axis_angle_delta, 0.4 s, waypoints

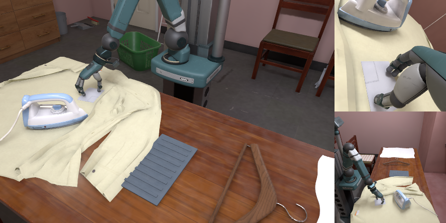R 438 -218 22, 1 -1 -100, 85 -53 1, 54, tips 15 13 124, 21 81 126, 4 81 125. Camera 1136 580 662, -70 -40 -59, -51 86 3

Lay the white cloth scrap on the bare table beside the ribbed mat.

position: 0.1 0.1 -0.7; rotation: -0.34 -0.93 -0.17 0.1; gripper: 5.3; thumb: 0.0 0.0 0.0; index: 0.0 0.1 0.0; middle: 0.0 0.0 0.0
